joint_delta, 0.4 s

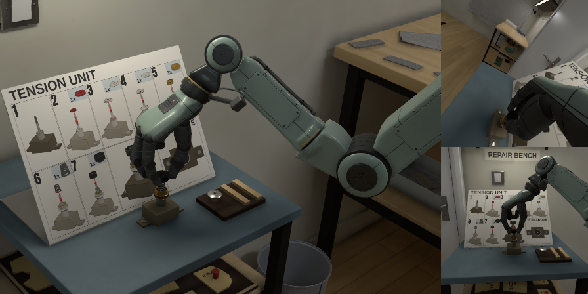R joints -62 28 97 25 -96 -35, 270 577 106, 0 0 -100, -29 96 0, 18, tips 19 36 149, 31 72 150, 8 73 150, -14 49 74. Torso joints 648. Base. Camera -924 693 850, 86 -16 -49, -14 -99 8

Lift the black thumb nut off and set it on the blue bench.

R524589342632395202485t502517495i498491497m500491497r500501496 B500500500
